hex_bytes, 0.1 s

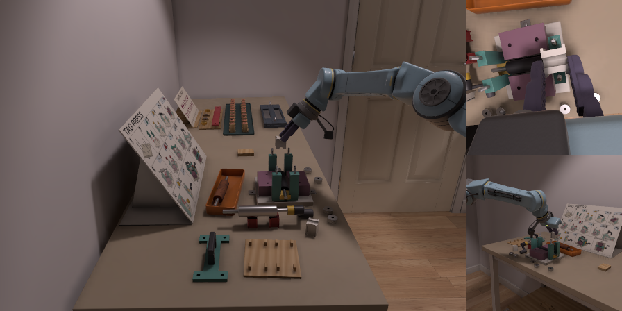R 142 371 952, -62 78 -1, 1 2 100, 24. Base. Camera 529, -1 41 91, 100 3 0

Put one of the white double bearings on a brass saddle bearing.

7D4806837800800800FFF800800800
